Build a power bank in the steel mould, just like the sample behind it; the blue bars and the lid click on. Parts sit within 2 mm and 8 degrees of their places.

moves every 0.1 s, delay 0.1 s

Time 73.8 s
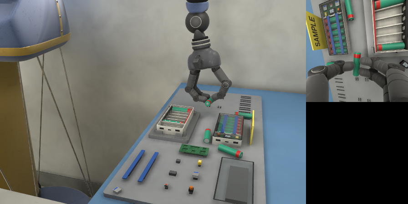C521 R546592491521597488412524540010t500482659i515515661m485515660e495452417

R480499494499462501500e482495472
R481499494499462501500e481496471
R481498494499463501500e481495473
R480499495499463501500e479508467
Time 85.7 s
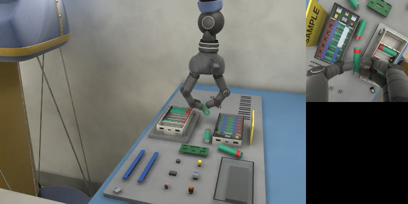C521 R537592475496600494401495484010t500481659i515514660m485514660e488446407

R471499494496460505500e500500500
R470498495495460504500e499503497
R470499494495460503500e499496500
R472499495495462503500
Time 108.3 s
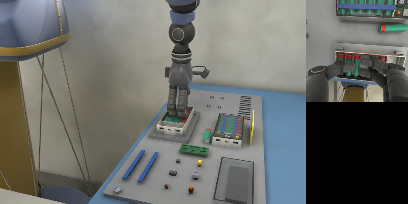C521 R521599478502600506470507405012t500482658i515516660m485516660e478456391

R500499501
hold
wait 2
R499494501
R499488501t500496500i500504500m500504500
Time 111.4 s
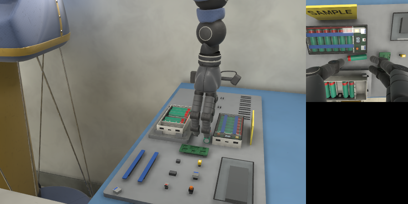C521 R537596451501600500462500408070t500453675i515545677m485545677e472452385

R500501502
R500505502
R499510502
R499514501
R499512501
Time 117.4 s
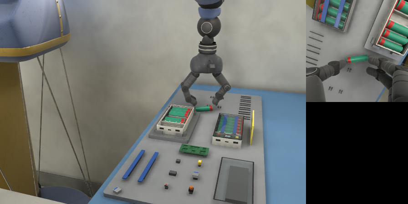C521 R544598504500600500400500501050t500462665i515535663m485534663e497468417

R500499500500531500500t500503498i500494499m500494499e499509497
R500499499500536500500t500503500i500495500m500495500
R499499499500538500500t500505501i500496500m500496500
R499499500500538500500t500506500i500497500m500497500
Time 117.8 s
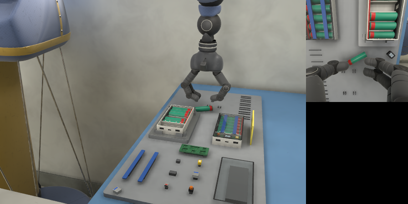C521 R544597503500600500409500542035t500469658i515527660m485527660e497470416

R499498499500538500500t500503499i500500499m500500499e499502498
R499499500500537500500t500502500i500499500m500499500e501491502
R499499500500534500500t500499500i500498500
R500499500500530500500t500501499i500497499m500497499
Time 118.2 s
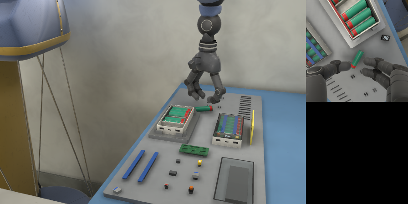C521 R544597503500600500446500584028t500474658i515524660m485524660e496471415

R500499499500522500500t500501500i500499500m500499500
R499499500500514500500i500501500
R499499501m500501501
R499498501500502500500
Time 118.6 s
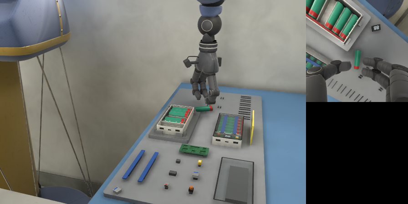C521 R544597502500600500477500597025t500474658i515523660m485523660e496474414

hold
R499499501
hold
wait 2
R498502501
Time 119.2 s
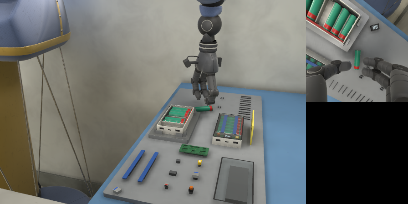C521 R544597502500600500479500598026t500475659i515523660m485523660e496474414

R498506501
R498512500e501507501
R499515501
R499513501
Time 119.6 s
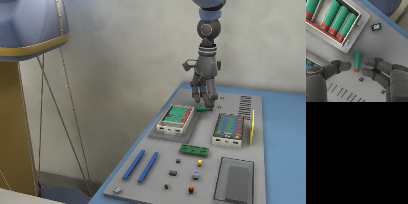C521 R544601502500600500479500598026t500475659i515524660m485523660e496476414

R499508501
hold
hold
Rt500505500i500496500m500495500
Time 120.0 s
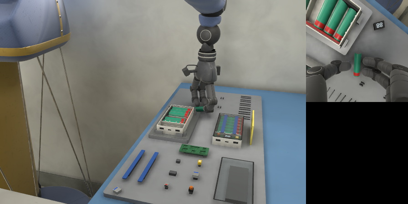C521 R544604502500600500478500598026t500475659i515524660m485523660e496478415

Ri500495500
Rt500505500m500495500
Rt500503500i500495500m500495500
Rt500503500i500495500m500495500
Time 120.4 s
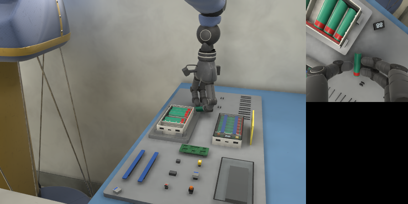C521 R544604502500600500479500598016t500480659i515519660m485518660e496478415

Rt500503500i500495500m500495500
Rt500504500i500495500m500500499
Rt500499499i500495500
Rt500501499i500499500m500498499
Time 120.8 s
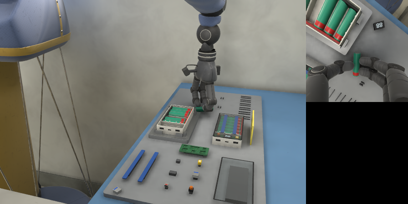C521 R544604502500600500479500598010t500482659i515515660m485515660e496478414

Rt500503498i500498498m500496499
Rt500505497i500497497m500495498
Rm500496499
Rt500506497m500495498
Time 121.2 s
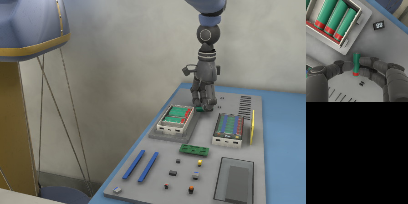C521 R544604502500600500478500598010t500481659i515514660m485514660e496478414

hold
hold
R500496501
R499491500
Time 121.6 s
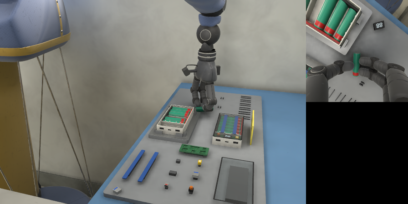C521 R544604502500600500478500598010t500481659i515514660m485514660e496478414

R497482498500501499500
R493475495500503499500
R486474487500508499500e489481481
R478479477500514499500e485472477
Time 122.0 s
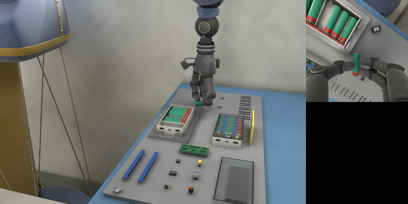C521 R542597500501600500482500598010t500481659i515514660m485514660e494475412

R470487468500518498500e477479465
R465493462500521497500e471492458
R463498461500522497500
R466499465500520498500
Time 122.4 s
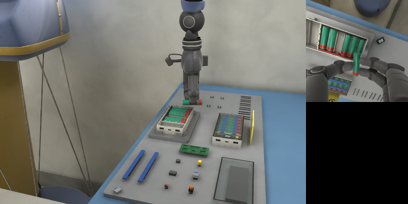C521 R529592486506600500509500600010t500481659i515514660m485514660e485466398

R473501473499516499500
R482502482499511499500
R490504491499506499500
R496505497
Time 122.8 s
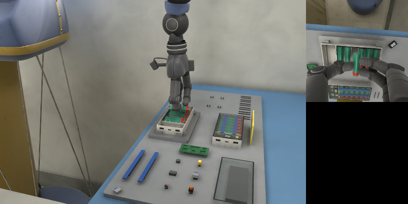C521 R520593475508600498530499595010t500481659i515514660m485514660e475468385

R499503500
hold
hold
hold
hold
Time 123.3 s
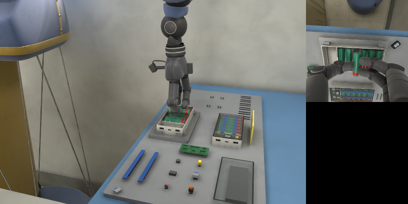C521 R519595474508600498531500595010t500481659i515514660m485514660e475470384

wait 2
R499501501
R498503501
R498504501
R498503501
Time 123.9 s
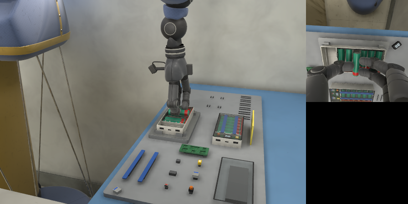C521 R519596474508600498531500595010t500481659i515514660m485514660e475470385

R496502501
R495501502
R497501502501500503500e499500499
R500502501502500506500
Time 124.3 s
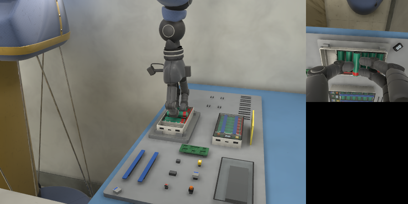C521 R518597474508600498530500595010t500481659i515514660m485514660e475471384

R501501501502500506500
R501500501501500504500t500504498i500498499m500496498
Rt500501500i500499500m500499500
Rt500499500i500501500m500501500
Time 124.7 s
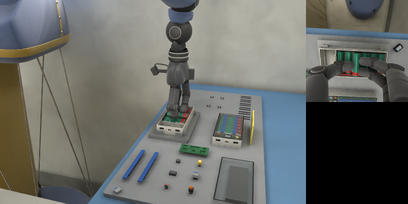C521 R518599474500600500531500595010t500481659i515514660m485514660e475471385

Rt500498500i500502500m500502500
Ri500504500m500504500
hold
hold
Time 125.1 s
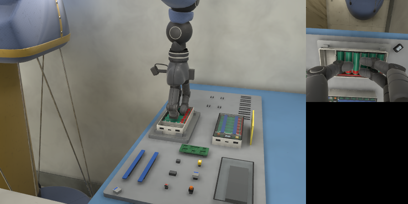C521 R518598474500600500531500595014t500480659i515517660m485517660e475472385

hold
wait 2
R499494501
R499490500t500502499
R497488497500497500500t500504499i500499500m500498500
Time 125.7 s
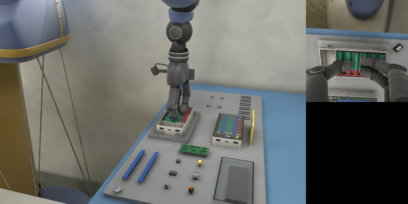C521 R518598474500600500531500595016t500480659i515518660m485518660e475471385

R495490490500492500500t500505498i500497499m500497499
R491494476500483500500t500501500i500499500m500499500
R487497463500475500500e471493473
R483499453499468500500i500500501
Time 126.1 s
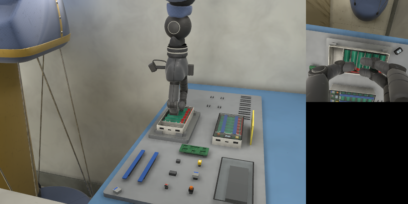C521 R516594469500600500518500598010t500484658i515516659m485516660e471469380

R482498449499464500500
R481499447500462500500
R481498446500462500500e452495468
R481498447499463500500e453494471
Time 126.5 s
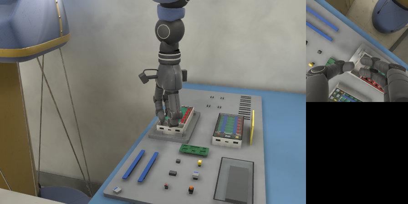C521 R510594451501600500475500597011t500482658i515517660m485517660e453466366

R481498448499464500500e455497475
R482498449499464500500
R482499449499464500500
R483500454499468500500
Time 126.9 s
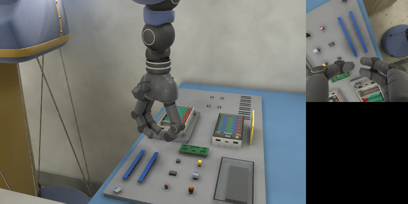C521 R501594425500600501424500565011t500482658i515517660m485517660e433464354

R487501464499474500500
R492504478499483500500e483501494
R496507490499492500500
R499506498
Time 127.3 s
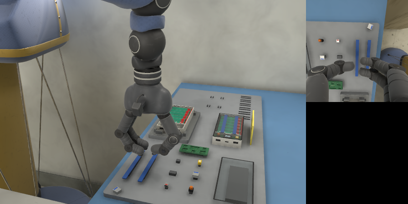C521 R496596409500600501405500532011t500482658i515517660m485517660e419465348

hold
R499499501499500500500
hold
hold
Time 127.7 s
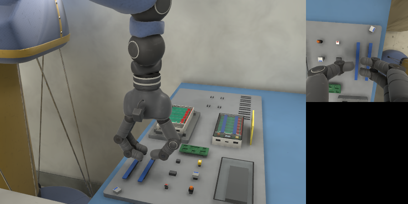C521 R496597408500600500405500530011t500482658i515517660m485517660e419465348

hold
R500502504
R501506506
R501511506
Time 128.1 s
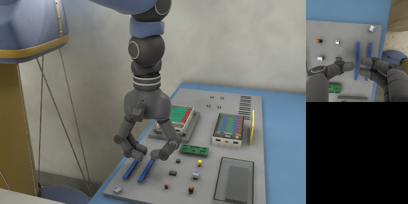C521 R496598409500600500405500530011t500482658i515517660m485517660e420466348

R500515504
R499513503
R499508501
R499503501
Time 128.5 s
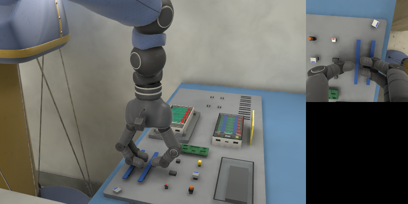C521 R496604410500600500405500530011t500482658i515517660m485517660e423468349

hold
hold
Rt500504500i500495500m500496500
Rt500505500m500495500
Ri500495500m500495500
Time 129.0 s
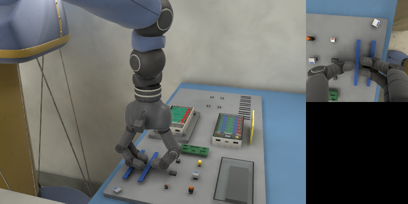C521 R496605410500600500405500530010t500483658i515516660m485516660e423469349

Rt500504500i500495499m500495500
Rt500499500i500498500m500498500
Rt500500499i500498499m500499499
Rt500502498i500497498m500498498
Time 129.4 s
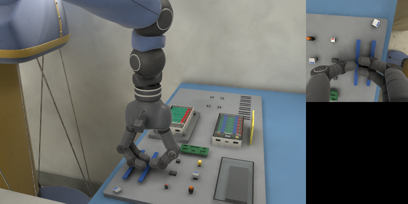C521 R496605410500600500405500530002t500486659i515511661m485512661e423469349

Rt500503498i500498498
Rt500504498i500497499m500498499
hold
hold
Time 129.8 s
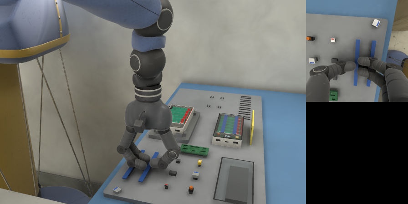C521 R496605410500600500405500530003t500486659i515511660m485511660e423469349

R499494501
R500488502
R502480507
R504473514e507488504
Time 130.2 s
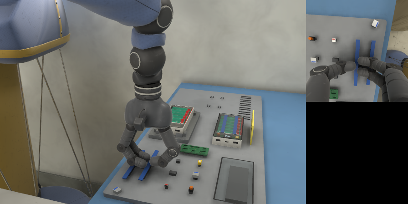C521 R496603410500600500405500530002t500486659i515511660m485511660e422468349

R510473527e519486509
R515479540e534488516
R519489550e544494521
R522494555e550496526
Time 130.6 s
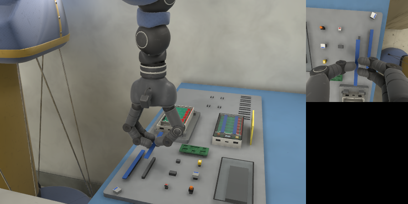C521 R500593420500600500405501530002t500486659i515511660m485511660e430463353

R522498557e552499531
R522498557e549500531
R521499557e548502534
R522498557e547501537
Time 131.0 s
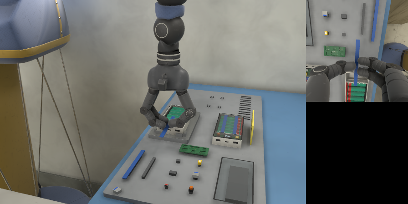C521 R510592443500600499405500530002t500486659i515511660m485511660e452461366

R521499556e543503536
R520499552500500499500e539504536
R516500542e531505531
R511503530e521506522
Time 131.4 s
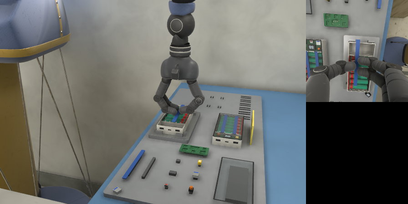C521 R519592466500600499405500530002t500486659i515511660m485511660e472461383

R505506517
R502507507
R500504502
hold
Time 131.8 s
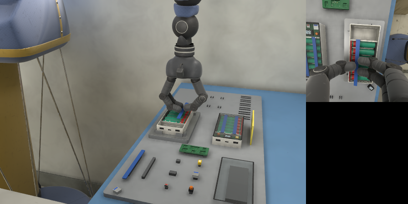C521 R522595475500600499405501530002t500486659i515511660m485511660e478463389

hold
hold
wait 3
R499500501
R500502501
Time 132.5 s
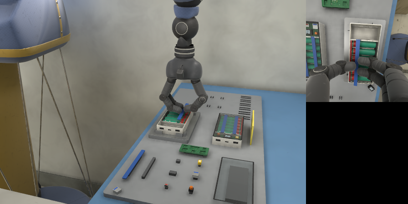C521 R523596475501600499405501530002t500486659i515511660m485511660e478463389

R500503501
R500502501501501501500
R499502501
R499502501500500500500
